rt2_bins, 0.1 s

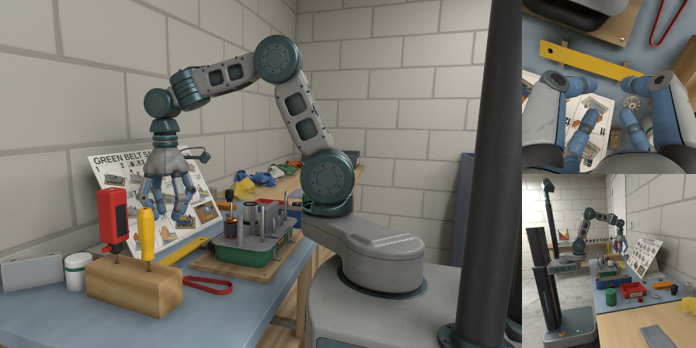R 565 -59 137, -1 0 -100, 46 89 0, 50, tips 0 -34 158, 34 0 158, 0 34 157, -34 0 158. Base. Camera 61 627 370, 35 -92 -17, -94 -35 1

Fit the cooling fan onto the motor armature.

0 138 142 124 128 128 144 176 128 128 128 128 128 128 128 128 128 128 128 128 128 128 128
